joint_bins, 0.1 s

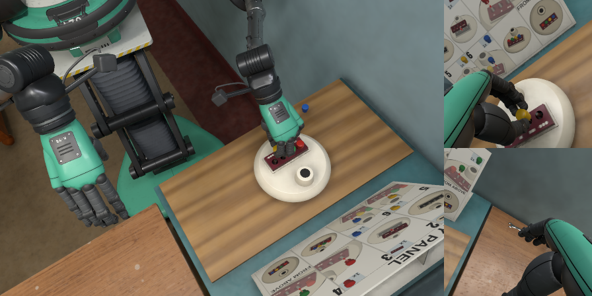R joints 79 23 -60 105 -134 104 -117, 501 -20 341, 0 0 -100, 100 0 0, 96, tips 15 -12 123, 21 106 124, 4 106 125, -13 107 122, -28 104 102. L joints 1 46 -3 120 29 -75 32, 452 313 113, 0 -1 -100, -99 -14 1, 9, tips 15 -35 124, 24 -60 125, 7 -59 125, -10 -43 56, -22 -42 51. Torso joints 320. Base. Camera 805 133 863, -48 7 -88, 38 92 -13

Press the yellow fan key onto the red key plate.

128 128 128 128 128 128 128 255 128 128 128 128 128 128 128 128 128 128 128 128 128 128 128 128 128 128 125 128 130 127 0 128 128 128 128 127 128 128 128 128 128 128 128 128 128 128 128 128 128 128
